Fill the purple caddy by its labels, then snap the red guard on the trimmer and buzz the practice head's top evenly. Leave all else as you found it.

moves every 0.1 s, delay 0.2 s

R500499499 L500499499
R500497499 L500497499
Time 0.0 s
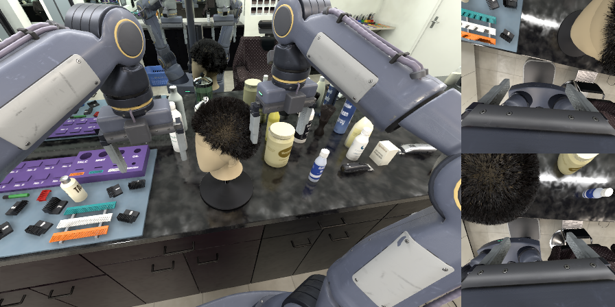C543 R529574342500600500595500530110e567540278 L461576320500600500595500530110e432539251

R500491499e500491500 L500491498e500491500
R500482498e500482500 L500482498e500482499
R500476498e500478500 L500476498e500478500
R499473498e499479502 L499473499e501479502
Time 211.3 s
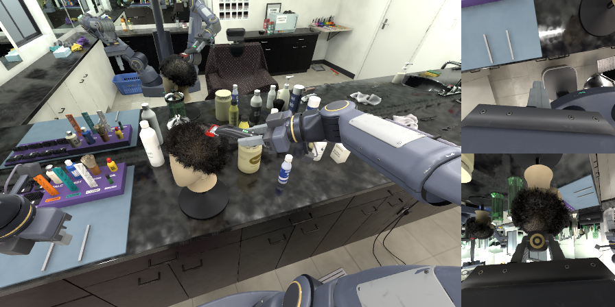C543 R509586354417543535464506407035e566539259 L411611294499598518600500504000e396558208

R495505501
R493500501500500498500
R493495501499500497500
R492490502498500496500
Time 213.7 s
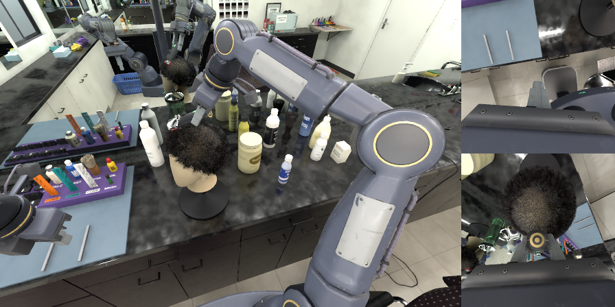C543 R477577366458589519469506405035e561548305 L411611294499598518600500504000e396559207

R486500505495500487500
R491500502497500492500
R496498500499500497500
R500494500501500502500
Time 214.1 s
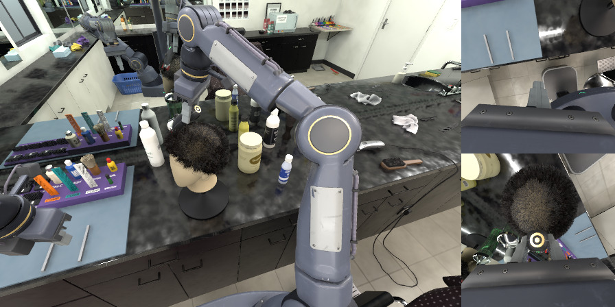C543 R470577368476596512470505405035e542553315 L411611294499598518600500504000e396559207

R500493500502500504500
hold
R501498499
hold
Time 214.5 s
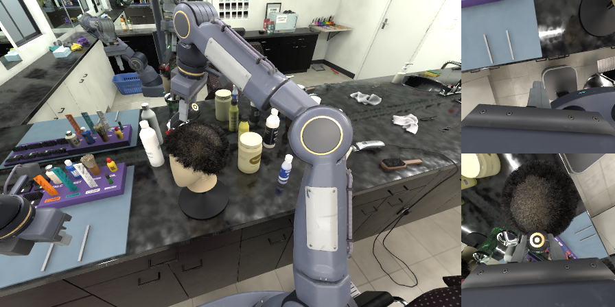C543 R469576368475596513470505405035e539554316 L411611294499598518600500504000e396559207

R501498499
hold
R504497498501499503500
R512495495504498510500
R524491490508496517500
R535489484510494521500
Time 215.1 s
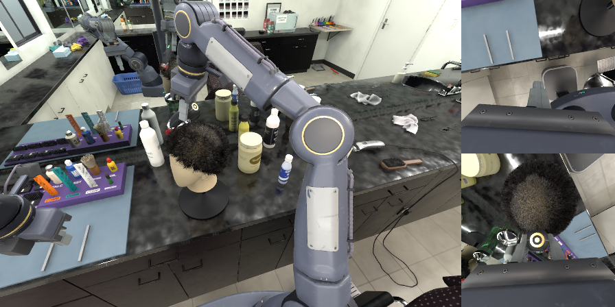C543 R470575368473595514471505405035e540553315 L411611294499598518600500504000e396559207

R541492481511492522500e559479431
R546499480511492521500e538478416
R549506482511493521500
R548514485511494520500
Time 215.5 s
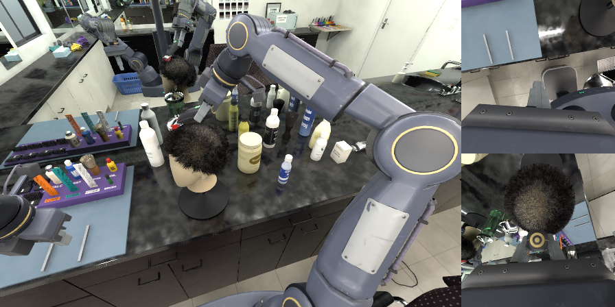C543 R482573363446581522477511403035e567545296 L411611294499598518600500504000e395559207

R547522488512495519500
R542527489513495517500
R539534491513495516500
R529537495512496514500
